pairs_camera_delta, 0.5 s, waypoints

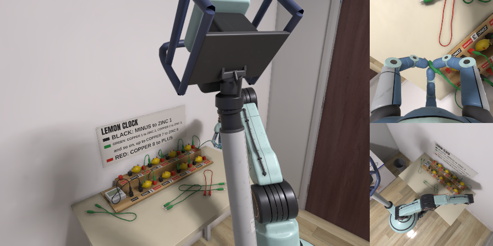R 202 145 1240, -9 99 14, -84 -15 51, 10, tips 0 -15 132, 12 5 131, -10 5 131. Base. Camera 697, -4 -94 -34

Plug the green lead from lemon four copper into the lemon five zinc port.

position x=-91 y=-49 z=-14 rotation rx=+23.3 ry=-17.4 rz=+25.9 grip=-10 thumb thumb_x=+0 thumb_y=+7 thumb_z=-5 index index_x=-12 index_y=-4 index_z=-8 middle middle_x=+11 middle_y=-5 middle_z=-8
